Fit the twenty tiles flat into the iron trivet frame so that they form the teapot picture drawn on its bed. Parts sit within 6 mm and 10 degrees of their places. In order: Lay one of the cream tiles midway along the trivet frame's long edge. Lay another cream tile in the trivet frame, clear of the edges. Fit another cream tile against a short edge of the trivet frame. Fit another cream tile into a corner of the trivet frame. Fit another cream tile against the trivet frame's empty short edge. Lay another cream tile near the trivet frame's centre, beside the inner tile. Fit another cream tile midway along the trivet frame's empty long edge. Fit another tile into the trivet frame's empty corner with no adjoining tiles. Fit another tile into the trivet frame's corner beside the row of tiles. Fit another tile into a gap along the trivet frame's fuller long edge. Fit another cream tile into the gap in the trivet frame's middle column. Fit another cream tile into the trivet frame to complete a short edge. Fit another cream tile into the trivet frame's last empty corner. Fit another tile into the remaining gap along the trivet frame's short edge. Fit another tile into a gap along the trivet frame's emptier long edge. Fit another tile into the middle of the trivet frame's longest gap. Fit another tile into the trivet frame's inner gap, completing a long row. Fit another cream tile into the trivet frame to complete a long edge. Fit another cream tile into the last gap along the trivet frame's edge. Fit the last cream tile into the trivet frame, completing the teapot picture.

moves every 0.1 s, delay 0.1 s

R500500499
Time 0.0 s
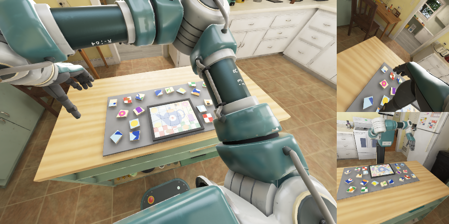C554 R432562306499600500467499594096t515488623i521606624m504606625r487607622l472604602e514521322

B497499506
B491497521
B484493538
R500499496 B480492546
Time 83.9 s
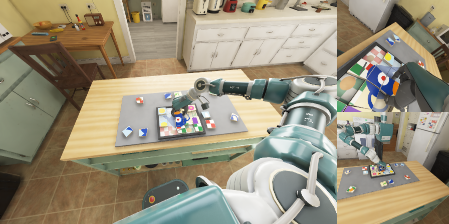C554 R513634342499600499401499488026t515518625i515574625m507545563r490543556l478542551e599557304

hold
R500500499t501508499i501492499
Rt500504500i500496500
Rt500499500i500501500
Rt500499500
Rt500498500i500501500
Rt500498500i500502500
Rt500498500
Ri500502500m500500501
Rm500499505r500499502l500500503
R499494499m500498507r500498506l500499504
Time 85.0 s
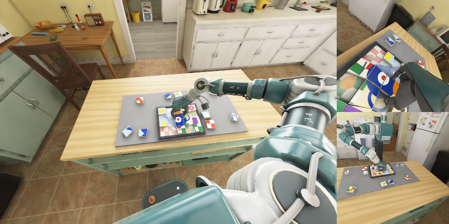C554 R513634342499600499401499488032t515515625i515578625m507545563r490543556l478542551e599558304

R499488499i500501500m500499507r500498504l501497506
R499484507t500496500i500505500m500500506r500498506l500498503
R500485519r500499505l500500502
R501490534500498500500r500499505l500500502
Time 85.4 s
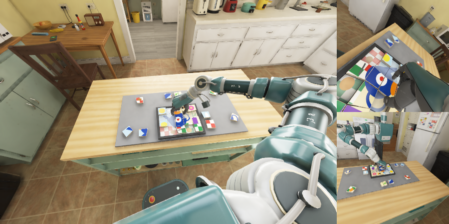C554 R513631343499600500401499488033t515514625i515579625m507543571r490541561l478540556e599557304

R501495545500497500500m499500501r500500502
R501498552501497500500r500500501
R501498556501497499500l501500501e467503526
R502500555501497499500m500500501e463505526
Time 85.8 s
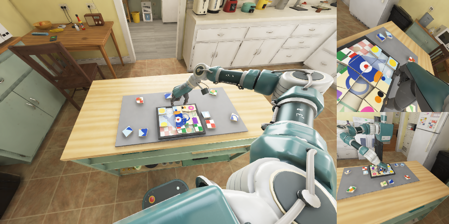C554 R514628360499600500401499484037t515511625i515583625m506544574r490540566l478540558e591558311

R502503551501497499500e460508525
R502507542501498500500l500499501e462512522
R501507531
R501506517501499499500
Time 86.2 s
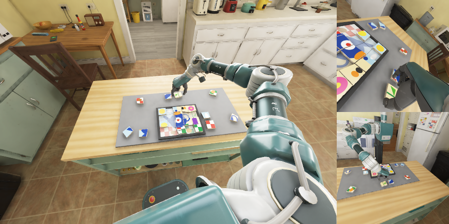C554 R515630379499600500402499481038t515510625i515583625m506544574r490540566l479540559e576562321

R500502506
hold
hold
hold
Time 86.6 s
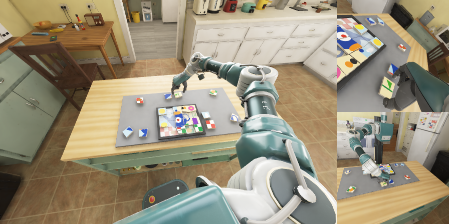C554 R515632386500600500402500479038t515510625i515583625m506544574r490540566l478539560e571563323

R500504499
R499509499
R499512499
R499511499t500502500i500497500
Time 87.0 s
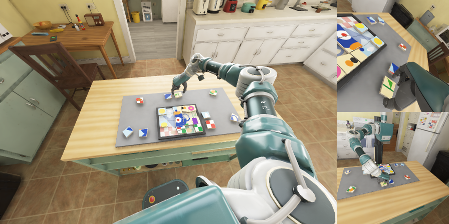C554 R515634386500600500402500479038t515510625i515583625m506544574r490540566l478539560e570564323

R500506499t500508500i500492500
Rt500501500i500499500
Rt501505499i501495499m500500498r500500499l501500499
Rt501507499i501493499m500500497r500500497l501500497
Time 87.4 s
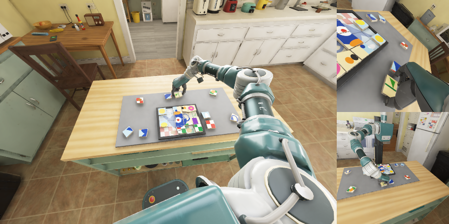C554 R515637386500600501402500479032t515514625i515579625m506544574r490540566l478539560e569565324

Rt501509499i501491499m500500497
R500498498t500509499i500492499m500500497r500500497l501500497
R500490498i500492499m500500497r500500497l501500497
R500482498500499500500m500500497
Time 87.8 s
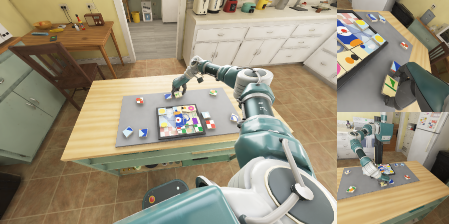C554 R515637386500600500402500479029t515516624i515577625m506544571r490540562l479539556e570565323

R501480495500493500500m500500497r500500497l500500498
R503484491500484500500m500500497r500500497l500500498
R504490486500474500500
R506494483500467499500m500500497r500501498l500501498
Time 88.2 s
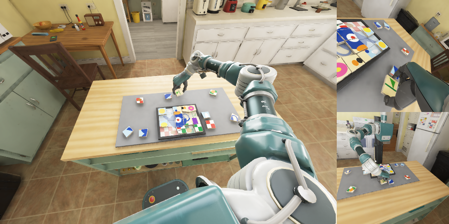C554 R516630384500600501406500465029t515516624i515577625m506544567r490540559l479539553e570562324

R507497480500462499500
R508498479500460499500
R508499479499459499500m500501498r499501499l500501499
R509499479499459498500
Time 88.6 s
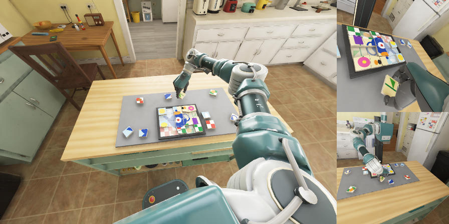C554 R519629378500600502432501427029t515516624i515577625m506544564r491540557l479540552e564562326

R508499479499459498500
R509499478499460498500r500502499l500501500
R508499478499460498500e496493503
R509499479499459498500e500492501
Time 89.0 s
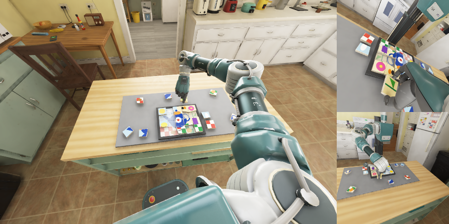C554 R524629369502600501489502401030t515516624i515577625m506545563r490542556l478541551e561561327

R508499479498459498500e501490500
R508499480498460499500e504487499
R508498480498460499500e505482499
R509499479498460498500e508485497
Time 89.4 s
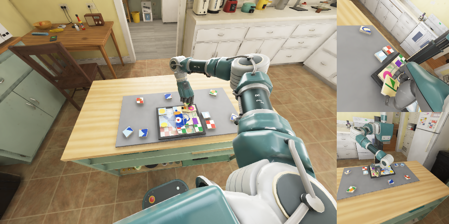C554 R527629361503600501545500411030t515516624i515577625m506545563r490543556l478542551e563555327

R509499479498460498500e510487496
R509500479498460498500e511492496
R509499480498460499500
R508499480498460499500
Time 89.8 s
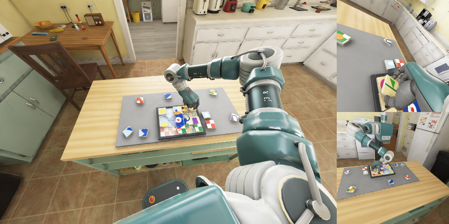C554 R531629353505600501587497450030t515516624i515577625m506545563r490543556l478542551e567550326

R508500481498462498500
R507500482498466498500
R505501486498473499500
R504502490499481499500
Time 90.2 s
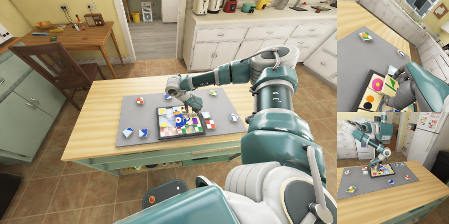C554 R535630346506600501600494500030t515516624i515577625m506545563r490543556l478542551e574548323

R501501494499490499500t499508499i502491499
hold
R499499499500500500500
hold
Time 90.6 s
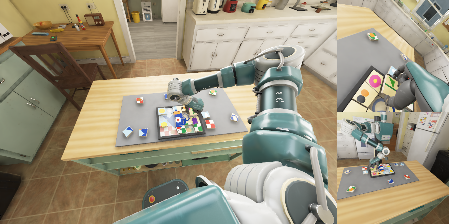C554 R535630344507600501599493513030t514516624i516577625m506545563r490543556l478542551e576547322

hold
R500501499499503500500
R500503499499504500500
R499505499499503500500
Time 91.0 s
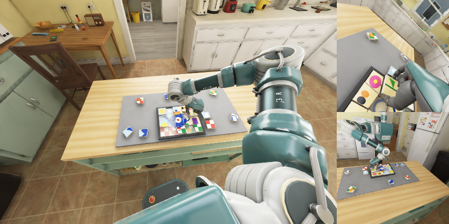C554 R535631344506600500599494510030t514516624i516577625m506545563r490543556l478542551e576548322

R499505499t502508499i500492499
R500505499
R500505499
R500506499
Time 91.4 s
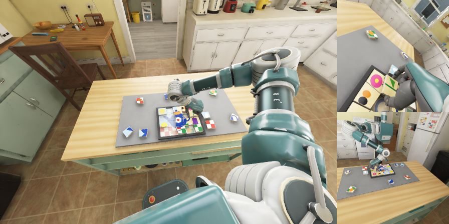C554 R535633344506600499599494509030t515516624i515577625m506545563r490543556l478542551e575549322

R499506499
hold
hold
hold
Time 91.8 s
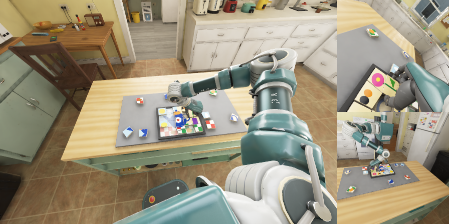C554 R535635344506600499599494509030t515516624i515577625m506545563r490543556l478542551e574550322

R500499498500498500500
R500499498500497500500t500506500i500494500
Rt500502500i500498500
Rt500499500i500501500
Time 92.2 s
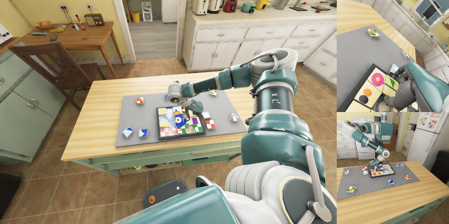C554 R535635344506600499599494511030t515516624i515577625m506545563r490543556l478542551e575550322

Rt500499500
Rt500498500i500502500
hold
hold
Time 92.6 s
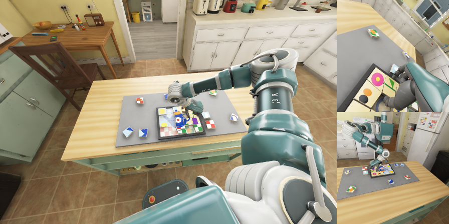C554 R535635344506600499599494511033t515513624i515579625m506545563r490543556l478542551e575550322

R499500499m500499505r500499504l500500502
R499499499i500501500m500500506l500499503
R499493499m500500506r500497504
R501486498m500500506r500499505l501498505e505492497
R508485493501500501500m500499505r500499505l501499503e514490492
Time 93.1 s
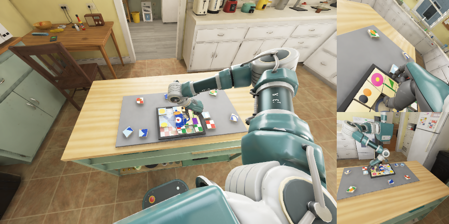C554 R535633344506600499599494511034t515513624i515580625m506544569r490540560l478541554e575549322

R517489487501501502500m500499504r500500504l500500503
R527493479500502502500m500500502l500500502
R535497474500502502500r500500502
R537499473501502503500r500500501
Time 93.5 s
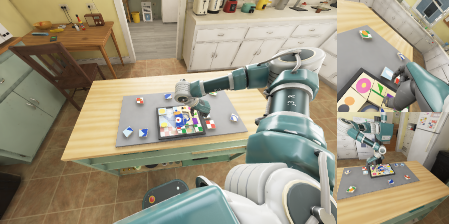C554 R543629338504600500599496510034t515513624i515580625m506543574r490540565l478540558e584547317

R535500474501502503500l501500501
R527501479500502502500
R519502485500502501500l500499501
R509502492
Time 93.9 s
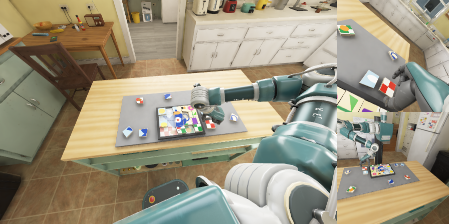C554 R556630330499600501600501507034t515513624i515580625m506544574r490540566l479540559e599549304

R503501496
R500500498500500500500
hold
hold
